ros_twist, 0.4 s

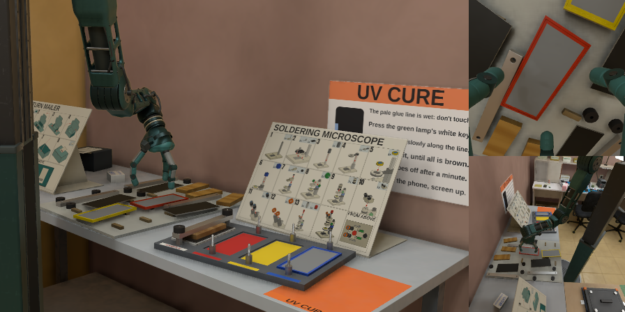R 231 315 81, 0 0 -100, -62 79 0, 110, tips 0 -63 153, 55 32 152, -55 32 153. Base. Camera 237 -1385 467, 13 98 -18, 99 -13 2

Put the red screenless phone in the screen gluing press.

twist: {linear: {x: -0.005, y: 0.008, z: -0.014}, angular: {x: -0.01, y: 0.00, z: 0.00}}
gripper: {position: 0.113}
thumb: {thumb_x: 0.000, thumb_y: 0.000, thumb_z: 0.000}
index: {index_x: 0.000, index_y: 0.000, index_z: 0.000}
middle: {middle_x: 0.000, middle_y: 0.000, middle_z: 0.000}
cmd_vel: {linear: {x: 0.000, y: 0.000}, angular: {z: 0.000}}
